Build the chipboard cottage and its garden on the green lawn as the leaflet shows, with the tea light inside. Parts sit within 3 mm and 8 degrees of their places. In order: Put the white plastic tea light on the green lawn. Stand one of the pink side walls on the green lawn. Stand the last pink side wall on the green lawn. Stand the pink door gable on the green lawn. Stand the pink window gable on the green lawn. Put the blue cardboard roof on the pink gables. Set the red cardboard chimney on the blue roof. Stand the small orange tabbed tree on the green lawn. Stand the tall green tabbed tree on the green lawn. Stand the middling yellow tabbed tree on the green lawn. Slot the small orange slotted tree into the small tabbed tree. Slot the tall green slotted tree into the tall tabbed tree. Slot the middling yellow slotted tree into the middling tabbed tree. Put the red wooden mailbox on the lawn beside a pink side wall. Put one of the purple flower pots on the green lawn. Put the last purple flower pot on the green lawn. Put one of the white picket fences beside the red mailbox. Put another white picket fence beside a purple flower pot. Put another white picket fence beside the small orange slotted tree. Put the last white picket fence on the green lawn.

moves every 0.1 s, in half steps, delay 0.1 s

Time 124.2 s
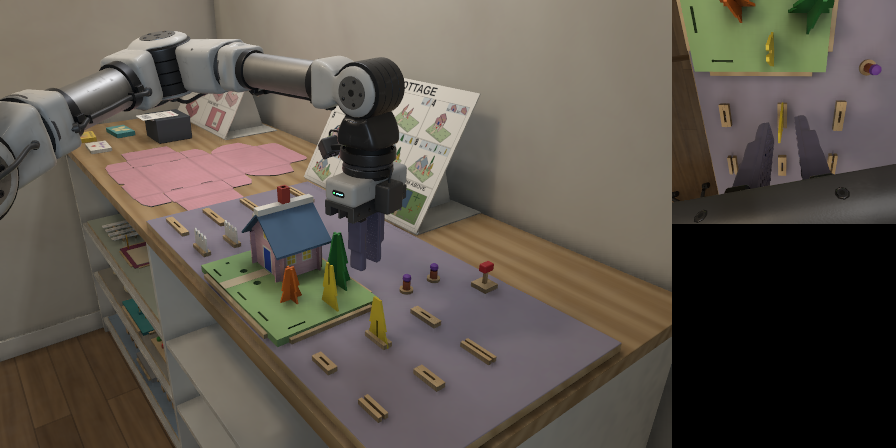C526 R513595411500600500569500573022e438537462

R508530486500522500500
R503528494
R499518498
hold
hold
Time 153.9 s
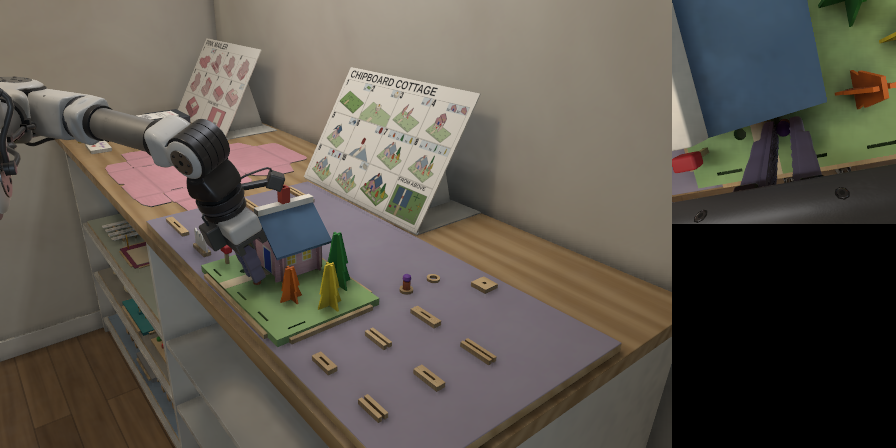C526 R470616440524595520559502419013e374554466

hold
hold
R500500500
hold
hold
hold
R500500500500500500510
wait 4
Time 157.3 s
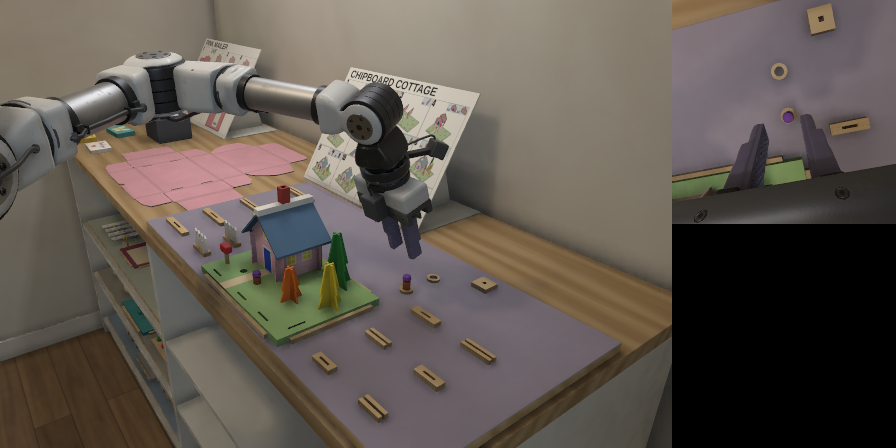C526 R530605437525595519559501419032e433546465

R500520500
hold
hold
hold
hold
R500512500
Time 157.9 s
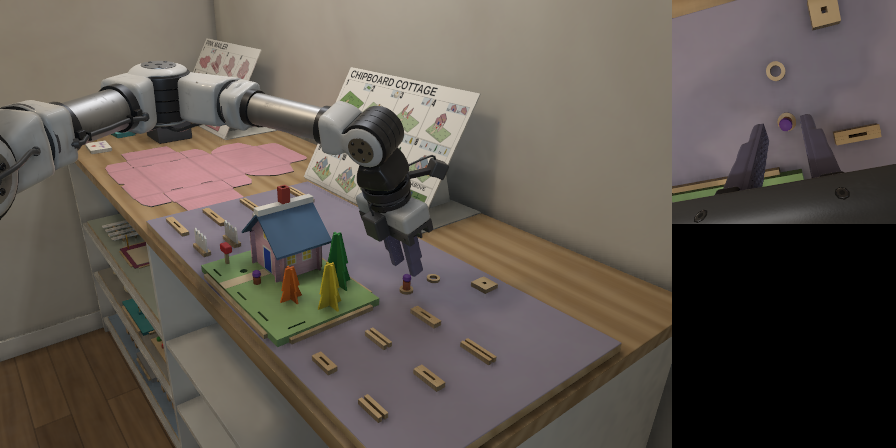C526 R530610438526595520559501419032e434548465

R500524500
R502532499
R501528497
R499518498
hold
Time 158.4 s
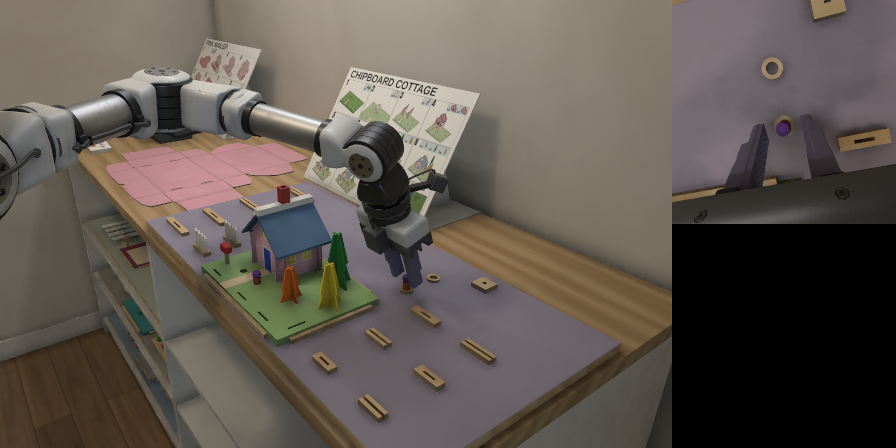C526 R531615438526595520559501419032e434551465

hold
R500500500499500498479
hold
hold
hold
hold
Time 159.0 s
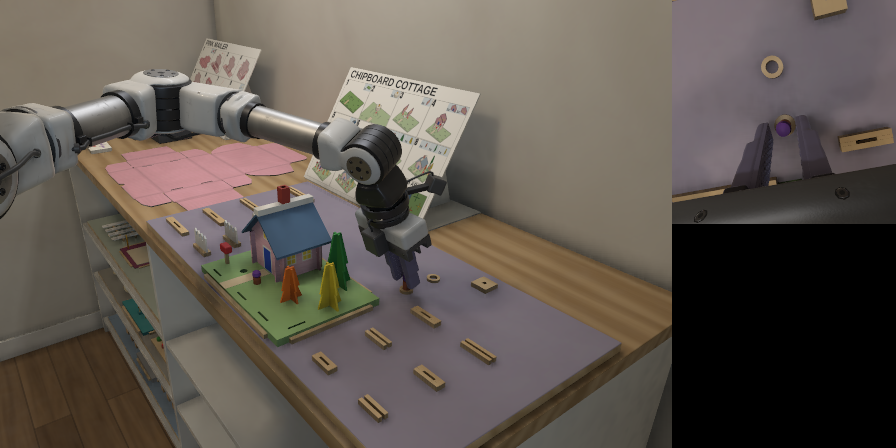C526 R530616438526594519559500419017e433551465

R500498500500500500497
hold
R500500500500500500497
hold
hold
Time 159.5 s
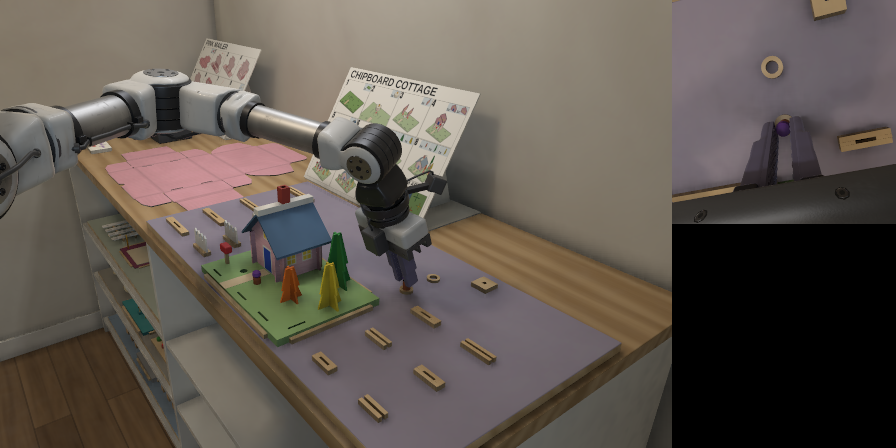C526 R530616438527594519559500419013e433551465

hold
R500486500
R500470500
R501444502
R501422502e497468499
R497396502
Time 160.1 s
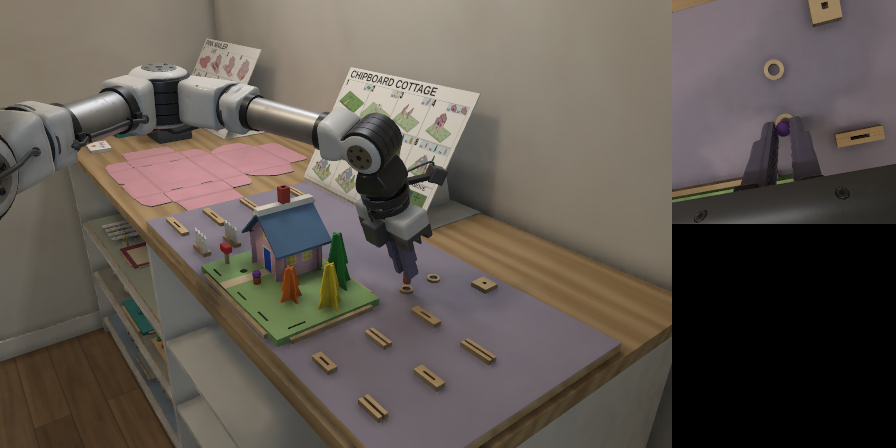C526 R530611438526595519559500419013e433548465

R488384502
R461386508501500502500
R429402513
R401426517
R386446519
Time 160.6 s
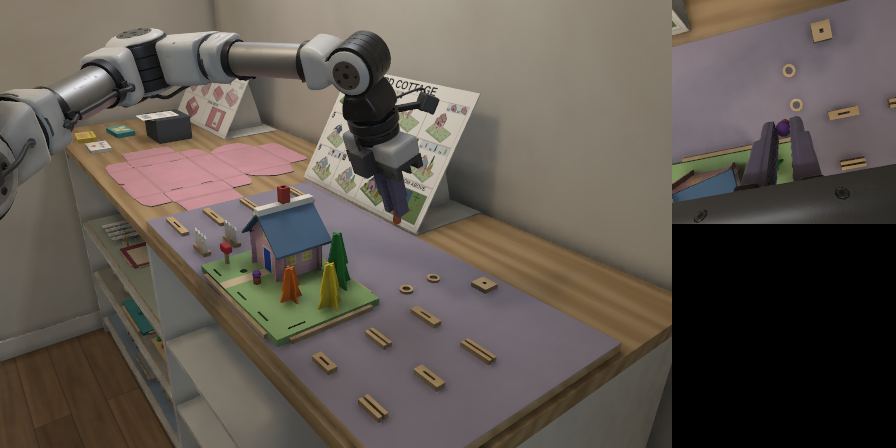C526 R523584439526595519559500419013e426535466

R377466519e378494512
R373476519e372506506
R371484520
R371488520
R371504520
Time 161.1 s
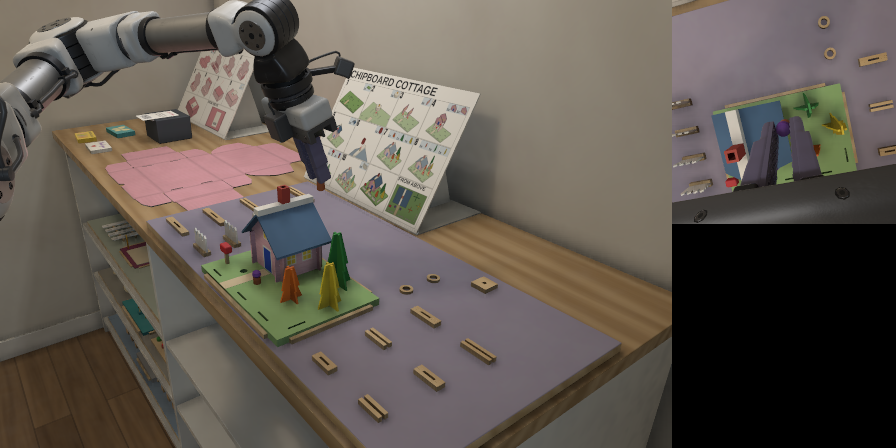C526 R493575444526594520559500419013e396533468

R377522519
R394556516
R420586513
R456614507
R482622501
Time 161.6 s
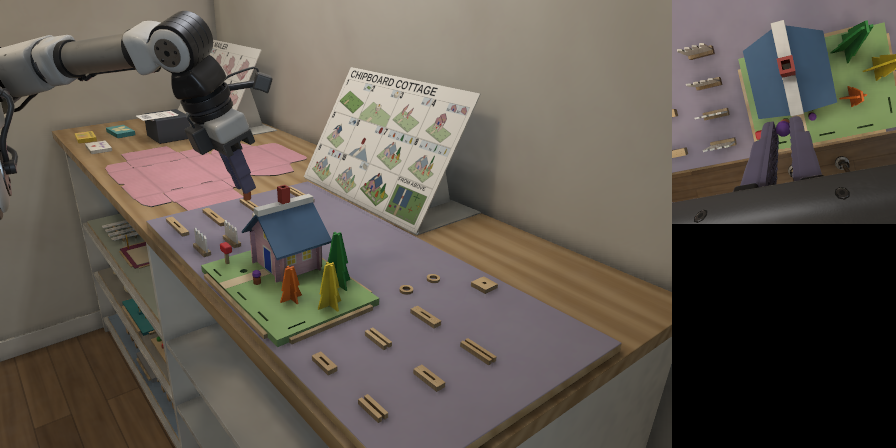C526 R466584449526595519559500419013e364544462

R496614498500500500500
R499598498e495558496
R500570500
R500544500
R500518500
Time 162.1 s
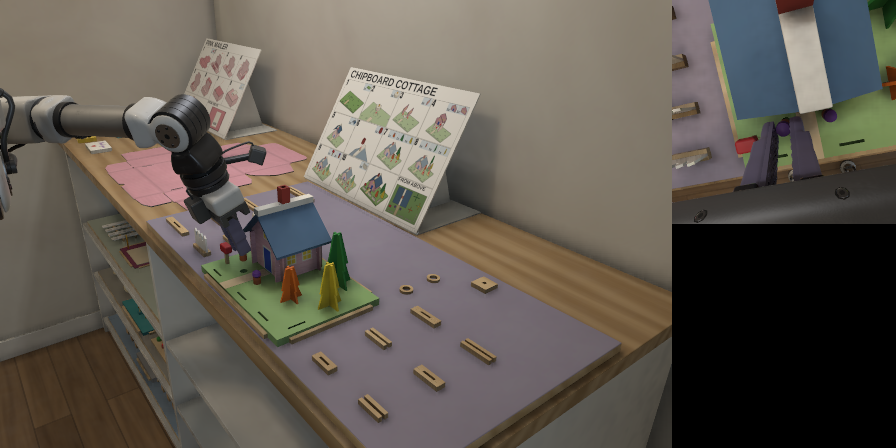C526 R463610449526595519559500419013e360559460

hold
hold
R500500500
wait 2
R500502500
R499504498498500501500
R499508498
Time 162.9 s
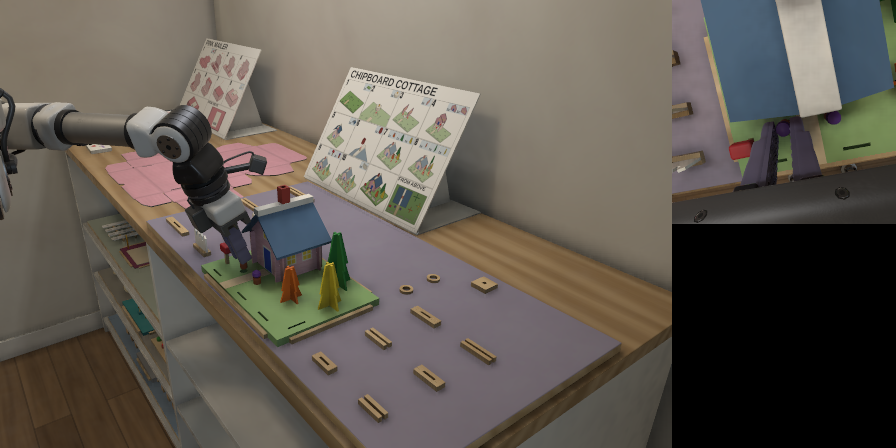C526 R463613449526595520559501419013e360560460

R500508500
R500510500
R500510500
R500510500
R500510500
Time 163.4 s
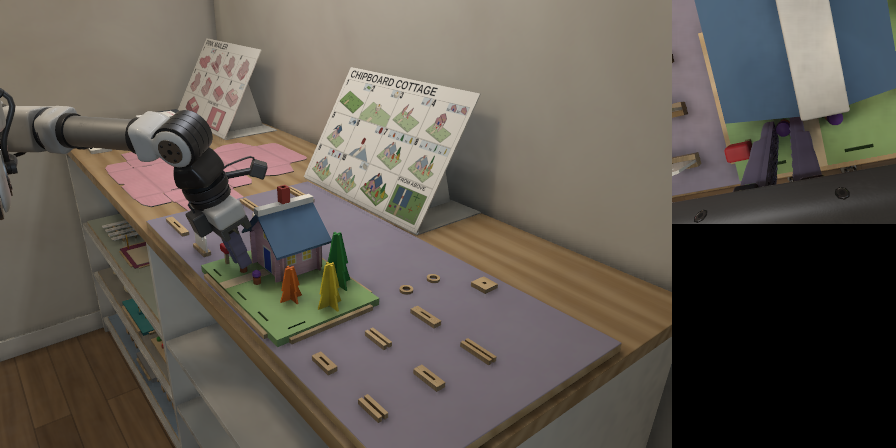C526 R463615449525595519559500419013e360561460

R500508500
hold
hold
R500500500
hold
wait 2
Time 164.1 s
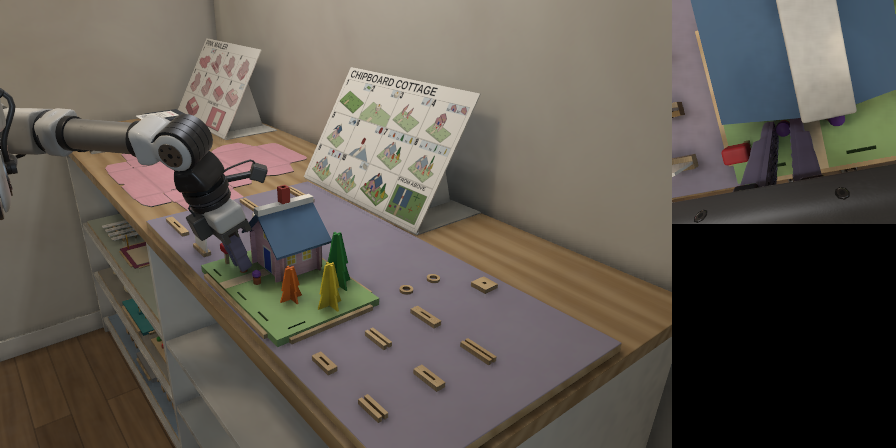C526 R463616449525595519559500419013e360561460

R500500500500500500510
hold
hold
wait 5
R500490500
R500476500
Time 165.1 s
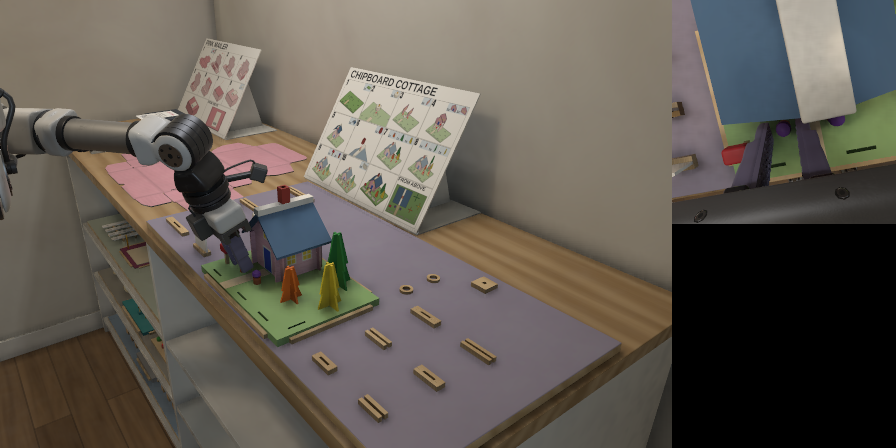C526 R463616449525595519559500419023e360561460

R500450500
R498426501
R499402505498494501500e506450506
R495394512498486504500
R492420526496470505500
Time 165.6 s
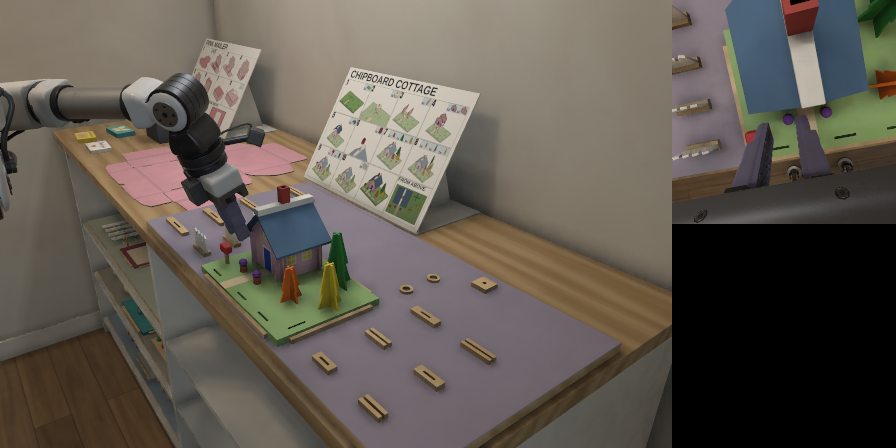C526 R463599450525595519561500421023e361553460

R486456536492454507500
R484488544491444508500
R484506544491442508500
R483518542491442508500
R484520541490442506500
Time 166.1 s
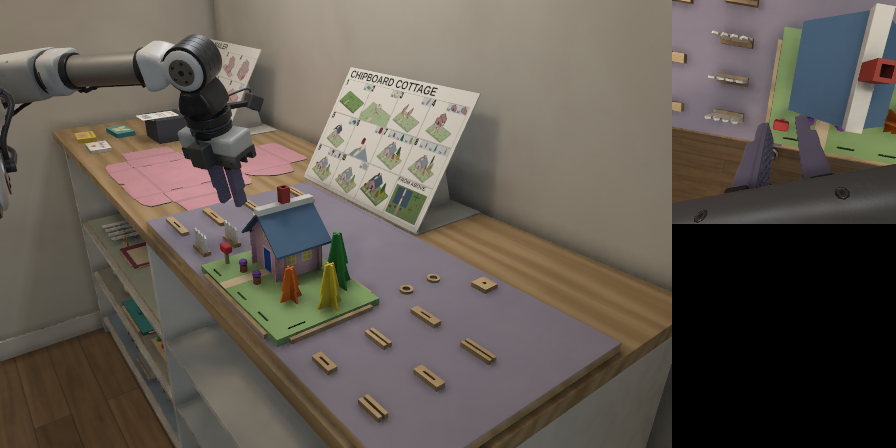C526 R459591459511597520588500452023e364544462

R484522541489442504500
R484522541489442501500
R484522541489442501500
R486522540488444500500
R488522539488444500500e501520502
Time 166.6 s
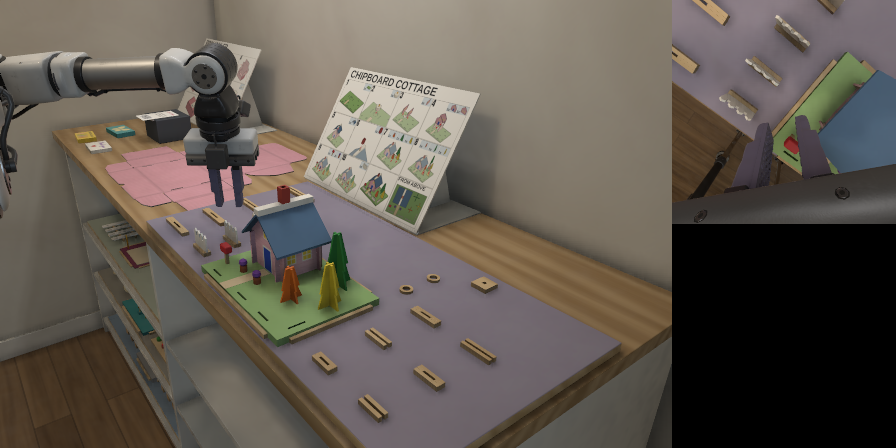C526 R456597469500599513600500501023e365544462

R488522539489442497500
R488520539489442497500
R488522539491444496500
R491530533491454496500
R493536525494464497500
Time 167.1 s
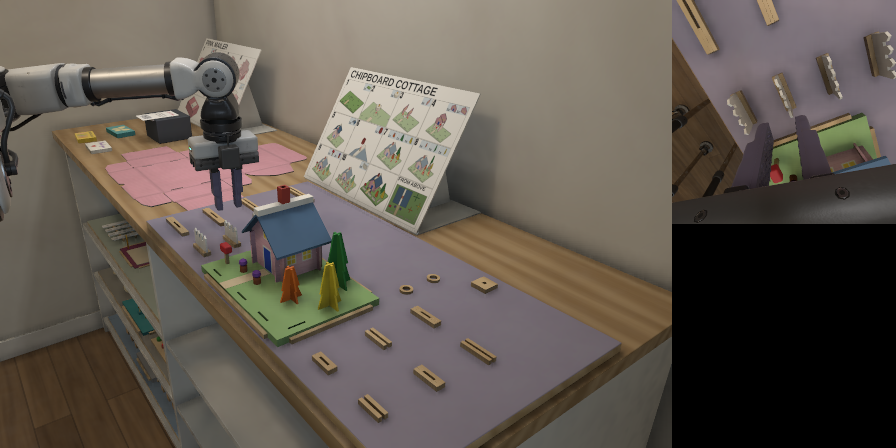C526 R453602479498600502588500548023e365549462

R496534514496480498500
R499528505
R500518500
R500508500500500500500
hold
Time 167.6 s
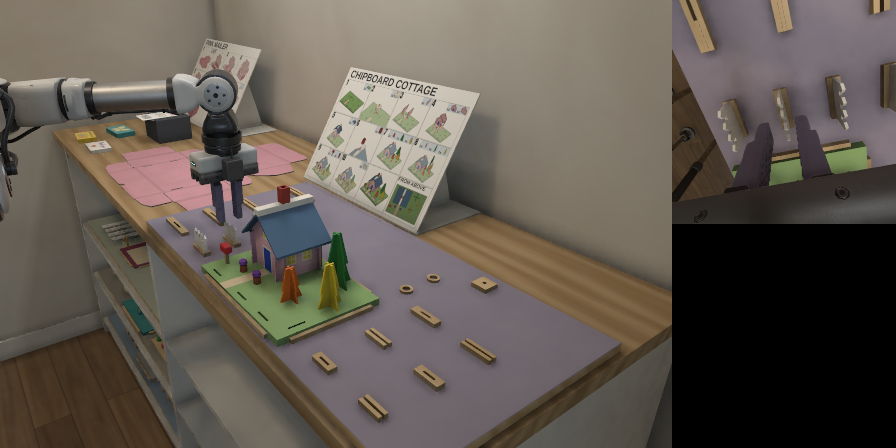C526 R452609481500600500581500558023e364553462

hold
hold
R500512500
R500524500
R500534500
R501530502502500499500
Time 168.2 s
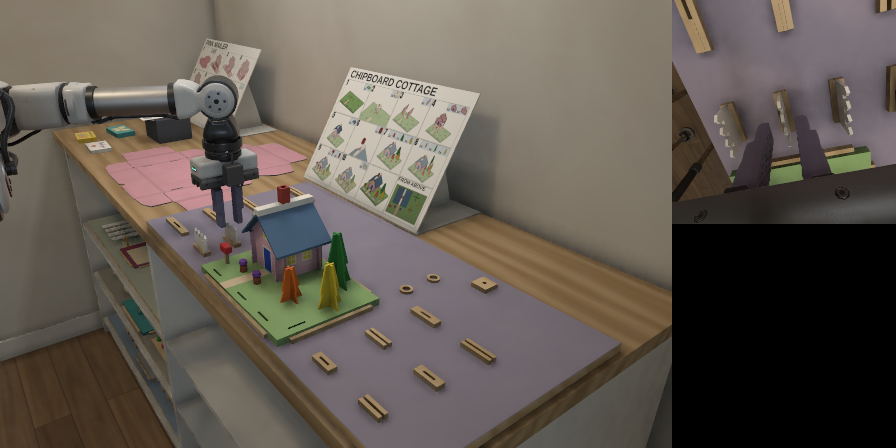C526 R452612482500600499581501559023e364554462

R500520500
R500508500
hold
R500500500500500500477
hold
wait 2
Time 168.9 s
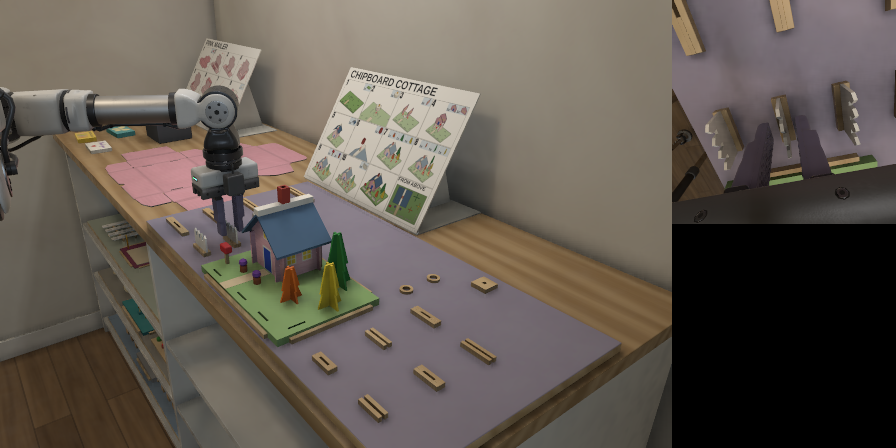C526 R452616482500600500581500559023e364556462

hold
hold
hold
hold
R500488500
R500474500
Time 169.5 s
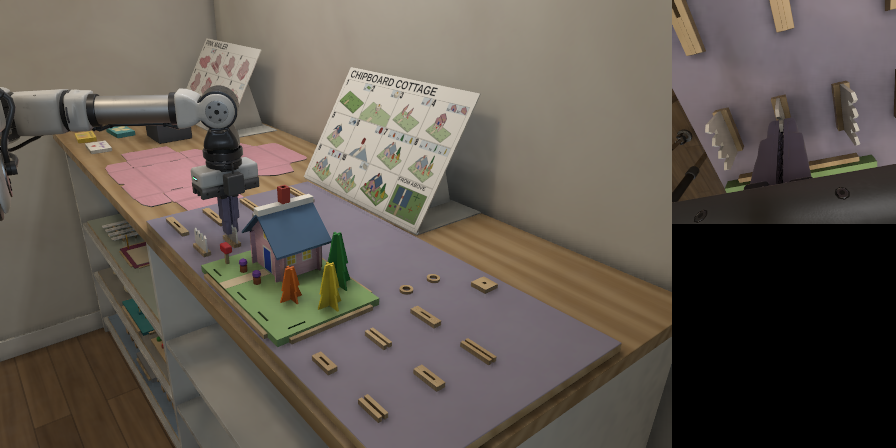C526 R452616482500600500581500559002e364556462

R500452500
R500436496
R500428468
R501434433e493472495
R502458402e493484495
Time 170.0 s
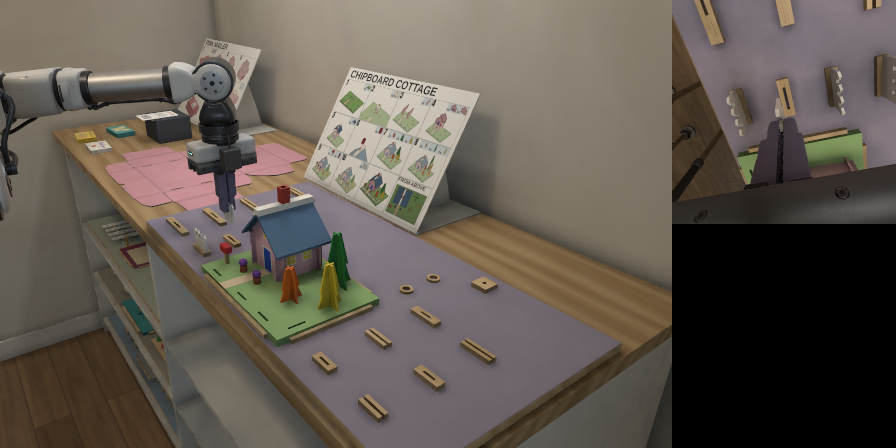C526 R452602478500600500581500559002e363550462

R503486388e496494498
R503510381e503502501
R503526388
R501548421
R501564461
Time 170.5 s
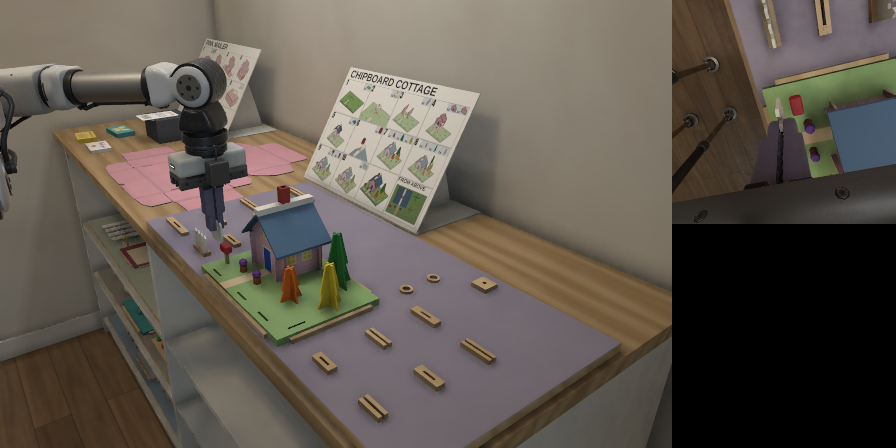C526 R452601451500600501581500559002e362548461

R502558487
R501538497
R500518500
R500506500
hold
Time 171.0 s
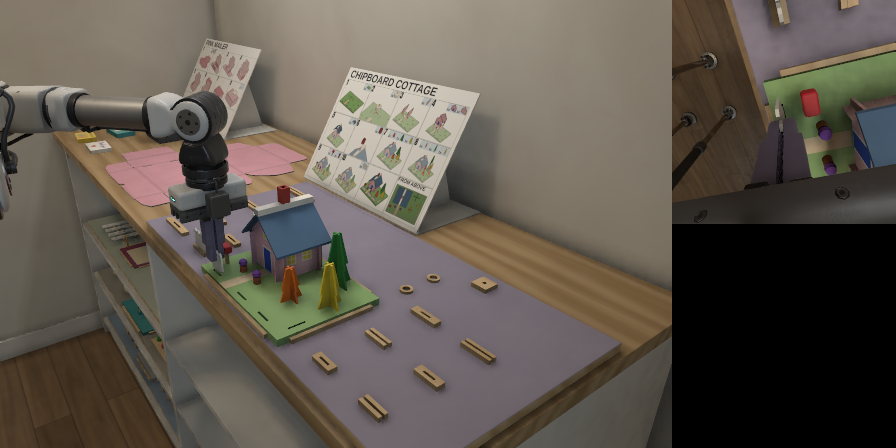C526 R452612448500600500581500559002e363554462

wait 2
R500502500
R500504500
R500506500
R500508500
R500510500
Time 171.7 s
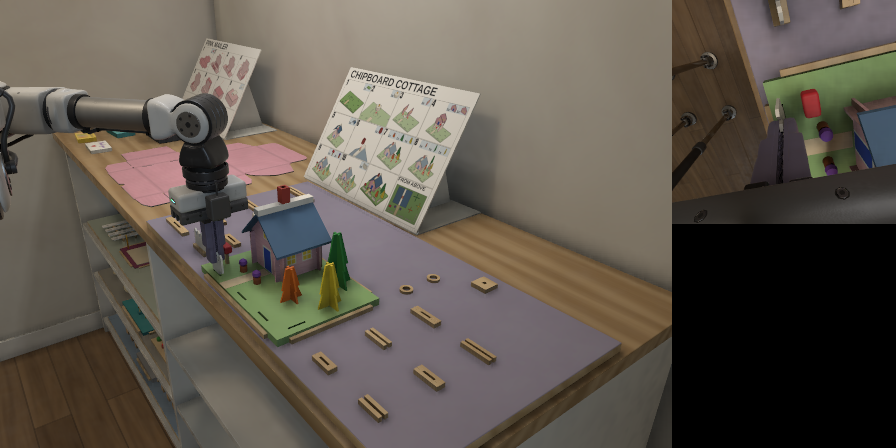C526 R452613448500600500581500559002e363554462

R500510500
R500508500
R500510500
hold
R500504500
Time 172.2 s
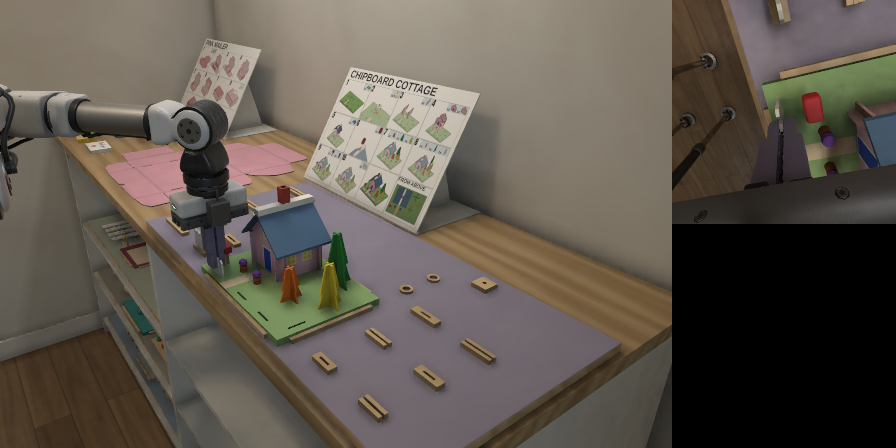C526 R452615448500600500581500559002e363555462

hold
hold
R500500500
hold
hold
hold
R500500500500500500510
R500500500500500500506
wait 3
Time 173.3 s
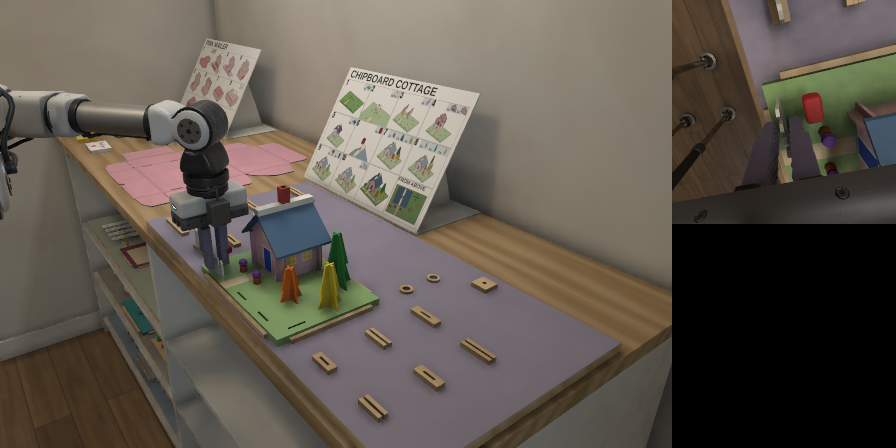C526 R452615448500600500581500559012e363555462

hold
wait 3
R500488500
R499474503498500501516
R494454510
R487444526500500500500
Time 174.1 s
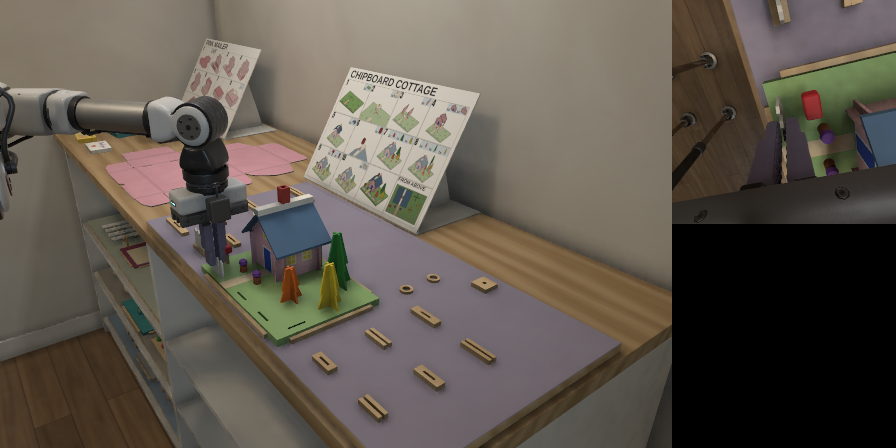C526 R452614448500600500581500559007e363554462

R470454561
R456476592
R452500601
R460514583
R477526548
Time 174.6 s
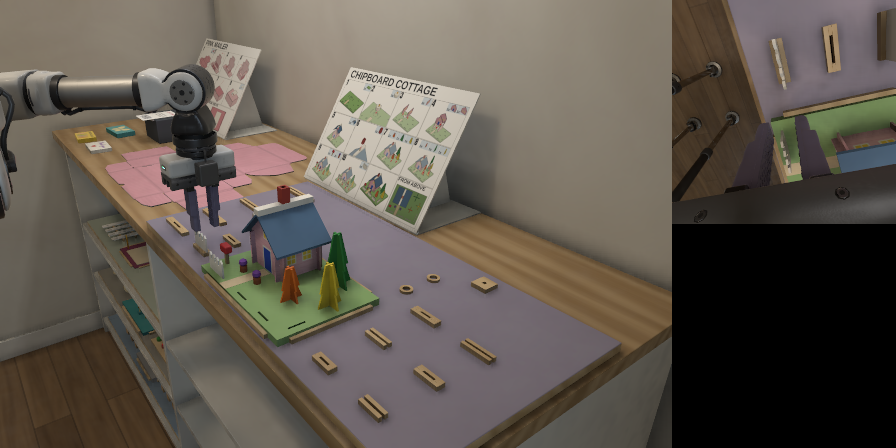C526 R445604464500600499581500559023e355550457

R490528519
R499520503e498514501
Re500510500
hold
hold
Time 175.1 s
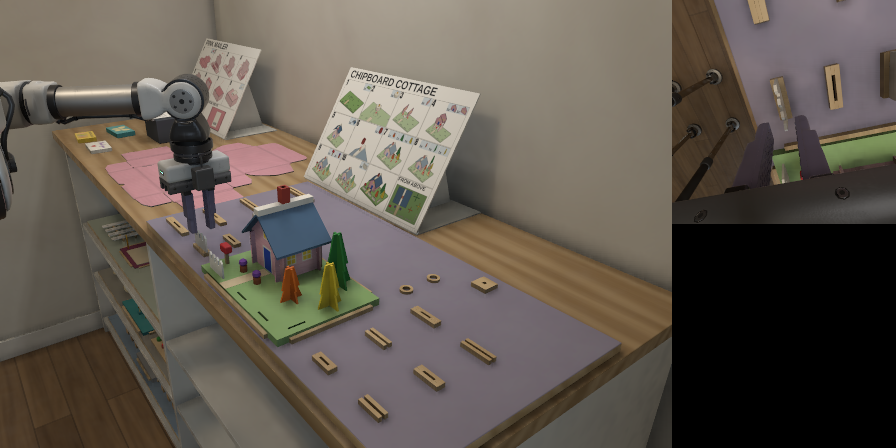C526 R442609470500600500581500559023e352553456

hold
R500514500
R500526500
R500534500
R500532500
R500522500
